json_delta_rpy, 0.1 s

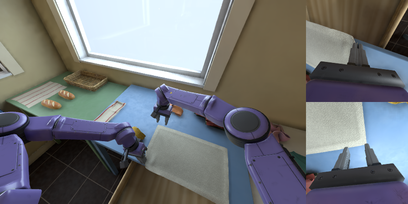R 580 23 908, -1 -2 -100, 26 97 -2, 43. L 361 98 854, -8 -35 -93, 21 91 -36, 3. Base. Head 9 41. Camera 134 13 1453, 74 11 -66, 15 -99 0

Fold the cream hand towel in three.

{"right": {"position": {"x": 0.3, "y": 2.8, "z": -5.5}}, "left": {"position": {"x": -0.2, "y": 0.6, "z": 0.0}, "rotation": {"roll": 0.1, "pitch": 0.1, "yaw": 0.1}, "grip": 0.00}}
